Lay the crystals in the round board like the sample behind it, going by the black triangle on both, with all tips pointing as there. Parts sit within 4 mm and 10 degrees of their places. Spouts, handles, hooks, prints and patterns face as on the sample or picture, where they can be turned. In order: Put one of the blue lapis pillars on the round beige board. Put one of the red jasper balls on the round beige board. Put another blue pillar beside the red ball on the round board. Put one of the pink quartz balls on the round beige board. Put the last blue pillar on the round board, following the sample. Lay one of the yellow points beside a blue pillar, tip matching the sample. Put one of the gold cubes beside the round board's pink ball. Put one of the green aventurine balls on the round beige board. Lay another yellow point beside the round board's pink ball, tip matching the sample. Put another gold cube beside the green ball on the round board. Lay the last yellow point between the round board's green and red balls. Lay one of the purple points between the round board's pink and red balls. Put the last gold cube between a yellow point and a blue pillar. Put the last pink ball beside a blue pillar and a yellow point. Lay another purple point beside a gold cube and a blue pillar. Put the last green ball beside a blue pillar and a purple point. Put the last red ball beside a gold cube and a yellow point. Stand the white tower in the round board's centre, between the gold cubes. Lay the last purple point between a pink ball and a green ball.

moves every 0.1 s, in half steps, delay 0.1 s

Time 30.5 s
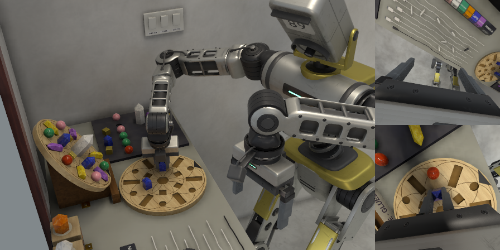C535 R474728523499596528600500505028e482664579 L531655401500600500439500579110e602613399

hold
R500488500
R500470500
R492452509
R483442523
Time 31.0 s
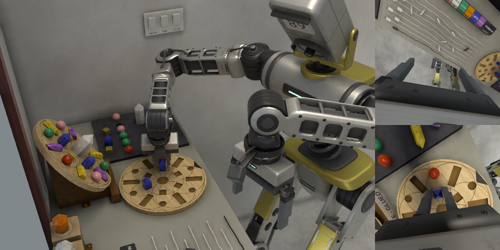C535 R473722524499596528600500505029e482662580 L531655401500600500439500579110e602613399

R467446542498500500500
R452466564496500499500
R443484578492500498511
R440492584490500500500
R439494581488500500500
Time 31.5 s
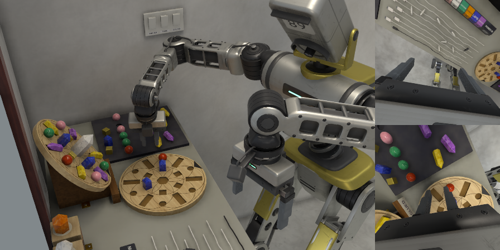C535 R461714541499597523600500505040e489656595 L531655401500600500439500579110e602613399

R439498581488500500500
R439500581488500500500
R439504581488500500500
R441508582490500500500
R441510582490500500500
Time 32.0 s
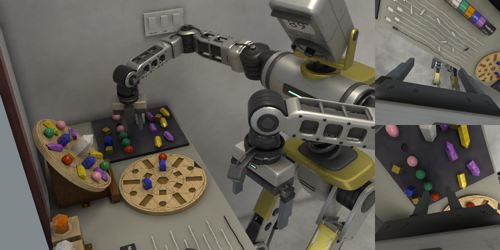C535 R446714560500599512600499505040e496652603 L531655401500600500439500579110e602613399

R442514576487500502500
R447520571487500502500
R460524555490500500500
R475526534492500500500
R487520516
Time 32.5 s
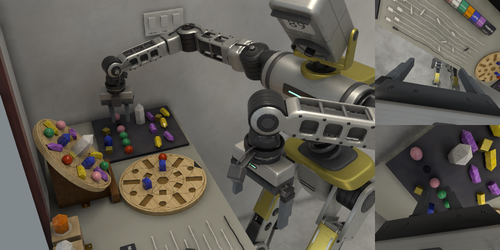C535 R433719578501600502600499505040e498652605 L531655401500600500439500579110e602613399

hold
R500502500
R500500500500500500500
hold
hold
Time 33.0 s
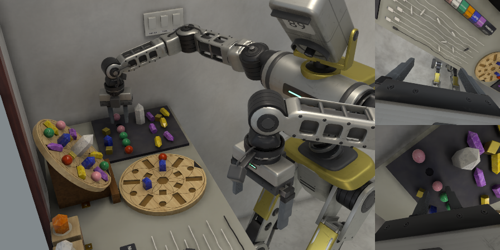C535 R432721579500600501600500505040e498652605 L531655401500600500439500579110e602613399

R500516500
R500534502
R500542502
R500536502
R500528500
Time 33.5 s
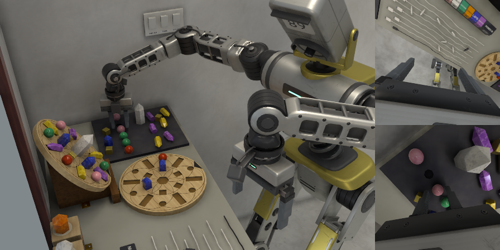C535 R432728580500600501600500505040e497653604 L531655401500600500439500579110e602613399

R500518500
hold
hold
R500500500500500500460
hold
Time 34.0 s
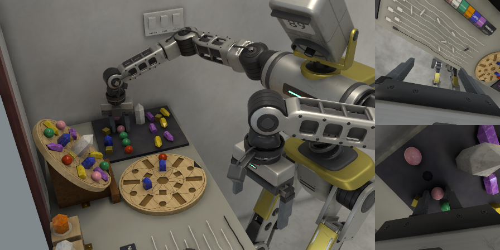C535 R432731580500600501600500505040e496654603 L531655401500600500439500579110e602613399

hold
hold
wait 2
R500480500
R500458498
R506442483
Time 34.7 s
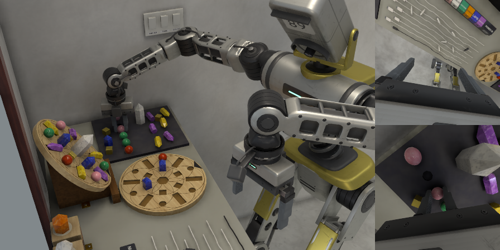C535 R432728580500600501600500505027e497653604 L531655401500600500439500579110e602613399

R514442460
R522456431
R531474408
R536490395
R536496391e474506476
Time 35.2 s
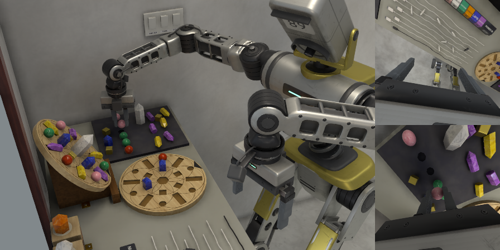C535 R437717564500600501600500505027e496653603 L531655401500600500439500579110e602613399

R534502391e470504467
R534506393e469512461
R536512395e466518454
R535518399
R531524408
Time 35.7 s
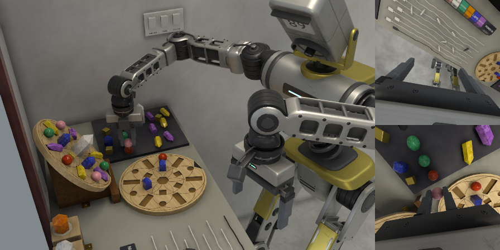C535 R447718535500600501600500505027e487656592 L531655401500600500439500580110e602613399

R526532424
R516532450
R509528475
R504518493
R500506498
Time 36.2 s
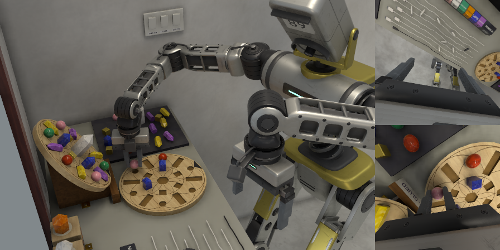C535 R452726521500600501600500505027e483661584 L531655401500600500439500579110e602613399

hold
hold
R498504500
R498508500
R500512500
R500512500
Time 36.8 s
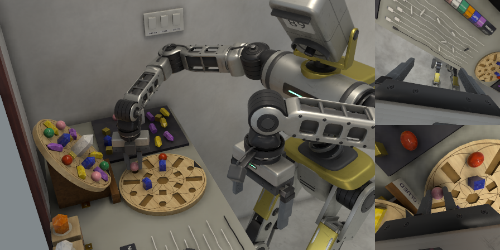C535 R451727520500600501600500505027e483661584 L531655401500600500439500579110e602613399

R500510500
R500506500500500500510
hold
hold
R500500500
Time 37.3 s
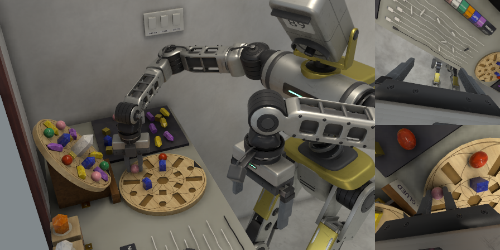C535 R451729520500600501600500505027e483662583 L531655401500600500439500579110e602613399

hold
hold
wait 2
R500496500
R500480500
R498460502
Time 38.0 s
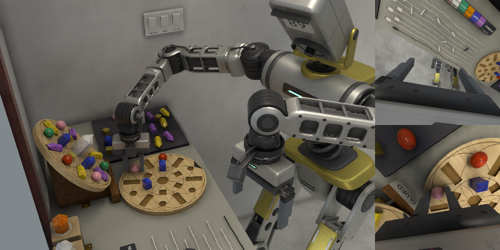C535 R451729520500600501600500505037e483662583 L531655401500600500439500579110e602613399

R492440511
R483430525500502500500
R464442548500510500500
R450464567500520500494
R441480578500528500500
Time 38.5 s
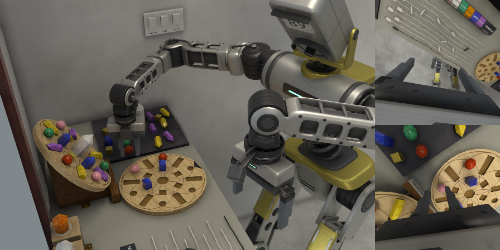C535 R446714528500600501600500500036e485656589 L531655401500600500439500579110e602613399

R441490580500534500500
R441498580500538500500
R443504580500540500500
R446510575500540500500
R452518566502538500500
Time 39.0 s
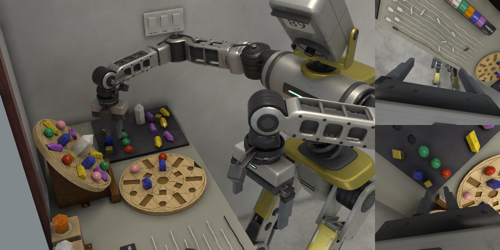C535 R432712547501600500596499471031e488655592 L531655401500600500439500579110e602613399

R466522546502530500500
R480522527500522502500
R492514511500512502500
hold
hold
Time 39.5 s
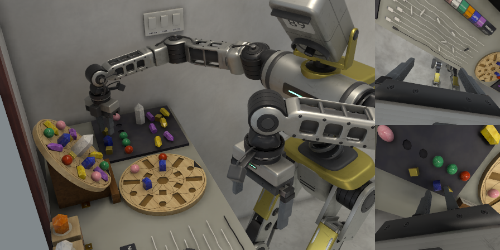C535 R424717558500600500585500448031e487656592 L531655401500600500439500579110e602613399

hold
hold
R500520500500508500500
R498540502500514500500
R498548500500512500500
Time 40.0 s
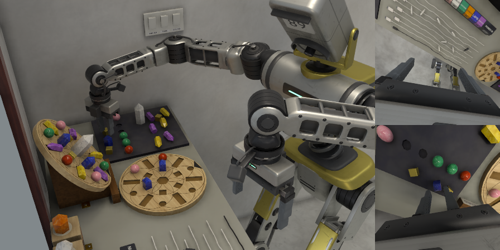C535 R424720558500600500583500445031e487658591 L531655401500600500439500579110e602613399

R500542500
R500530500
R500518500e498498498
R500508500
hold
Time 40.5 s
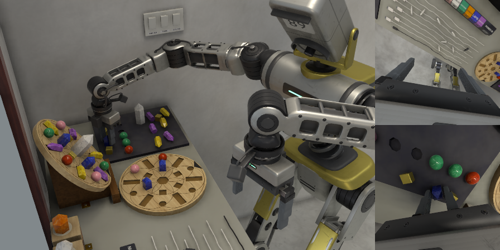C535 R424728558500600500581500442031e487659590 L531655401500600500439500579110e602613399

R500500500
R500500500500500500469
hold
hold
hold
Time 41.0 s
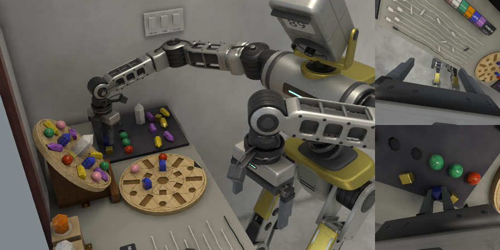C535 R424728558500600500581500442020e487659590 L531655401500600500439500579110e602613399

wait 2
R500480500
R505460495
R525452477
R550454457500498500500
R564464444500496498500
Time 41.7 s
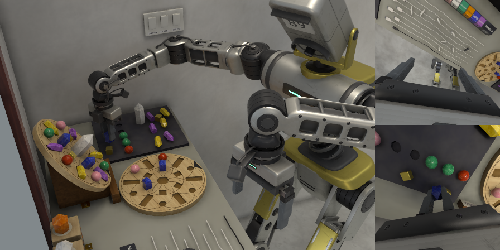C535 R427721554500600500581500442020e488657592 L531655401500600500439500579110e602613399

R572476437500494498500
R577484432
R577490432500496500500
R577494432500494500500
R577498432500494498500
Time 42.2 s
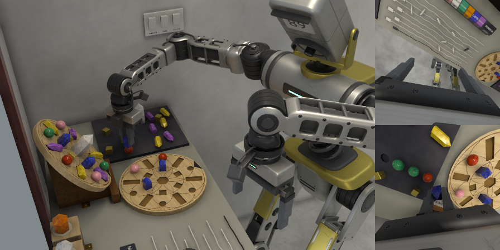C535 R449715536500600501584501446020e489655595 L531655401500600500439500579110e602613399

R577500432498496498500
R577502432498496498500
R577504432500494500500e480508467
R577508432500494500500e477508461
R577512432500496500500e475512452
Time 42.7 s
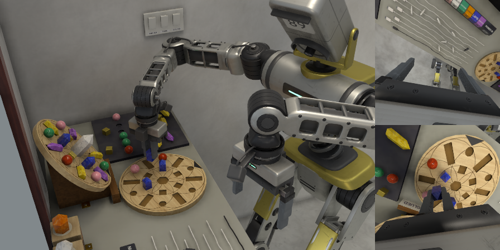C535 R467716519500600501587500450020e486657590 L531655401500600500439500579110e602613399

R575518434500496498500
R567524440500494500500
R559530449
R542530466498496500500
R522528482
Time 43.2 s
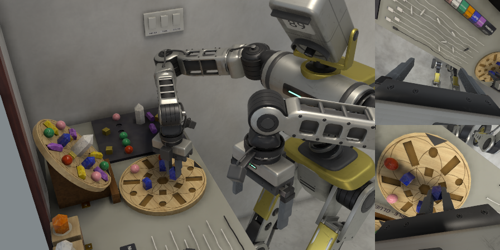C535 R486722503500600500589500454020e480663575 L531655401500600500439500579110e602613399

R507518493
hold
hold
hold
R498504500
R498510500
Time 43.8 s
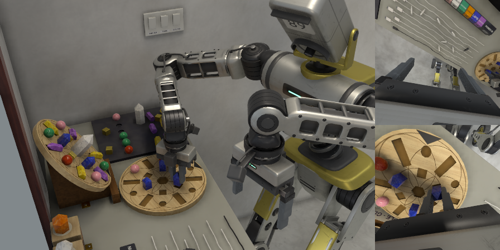C535 R487725502500600500589500454020e480665574 L531655401500600500439500579110e602613399

R500514500
R500512500
R500510500
R500506500
hold
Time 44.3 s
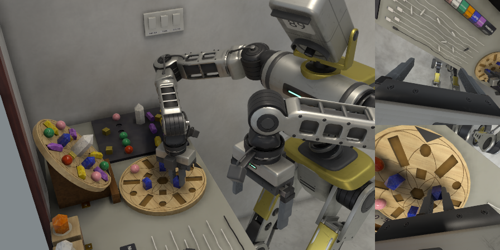C535 R487728502500600500589500454020e480666574 L531655401500600500439500579110e602613399

hold
R500500500500498500510
R500500500500498500509
hold
hold
R500496500
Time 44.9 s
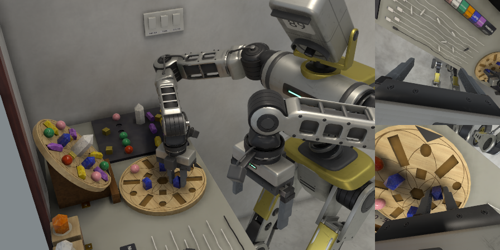C535 R487728502500600500589500455029e480666574 L531655401500600500439500579110e602613399

R500480500
R500460502500502500500
R498450508500510500500
R497448514500520500504
R495452524502530500500
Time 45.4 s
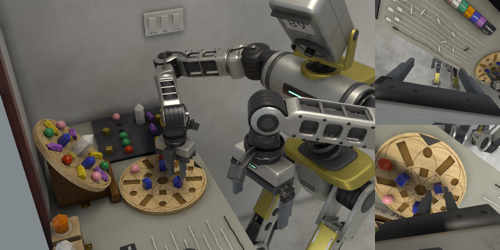C535 R486720503500600500587500450031e480663575 L531655401500600500439500579110e602613399

R494456531502536500500
R492464539500538498500
R491468545500538498500
R492472547500538500500
R492476549500538500500
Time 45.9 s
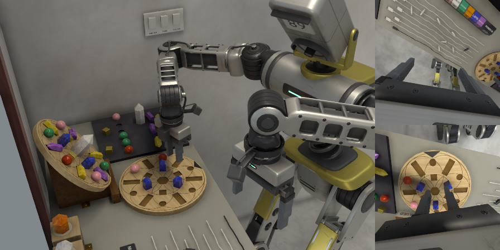C535 R484709514501600500563500422033e484657586 L531655401500600500439500579110e602613399

R490480549500538500500
R490482551500540500500
R491484553502540500500
R491488553502538500500
R489490553500538500500
